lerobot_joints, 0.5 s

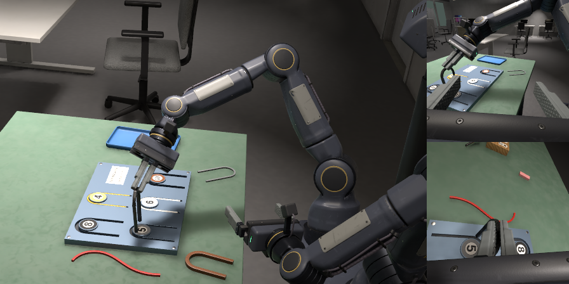R joints 25 30 29 89 24 40 65, 591 -138 150, 44 69 -57, 88 -18 45, 6. L joints 7 4 -5 131 74 73 37, 349 70 217, 21 -98 -7, -97 -20 -10, 110. Torso joints 387. Camera 659 1161 989, -16 -86 -48, -99 14 8
{"right_j1.pos": 25.3, "right_j2.pos": 29.9, "right_j3.pos": 28.7, "right_j4.pos": 89.3, "right_j5.pos": 23.8, "right_j6.pos": 39.5, "right_j7.pos": 65.3, "right_grip.pos": 6, "left_j1.pos": 7.0, "left_j2.pos": 4.2, "left_j3.pos": -4.7, "left_j4.pos": 130.8, "left_j5.pos": 74.1, "left_j6.pos": 72.7, "left_j7.pos": 37.4, "left_grip.pos": 100, "t1.pos": 386.7}

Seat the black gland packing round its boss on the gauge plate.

{"right_j1.pos": 20.1, "right_j2.pos": 40.6, "right_j3.pos": 23.6, "right_j4.pos": 72.2, "right_j5.pos": 19.6, "right_j6.pos": 47.0, "right_j7.pos": 69.8, "right_grip.pos": 0, "left_j1.pos": 7.0, "left_j2.pos": 4.2, "left_j3.pos": -4.7, "left_j4.pos": 130.8, "left_j5.pos": 74.1, "left_j6.pos": 72.7, "left_j7.pos": 37.4, "left_grip.pos": 100, "t1.pos": 386.7}
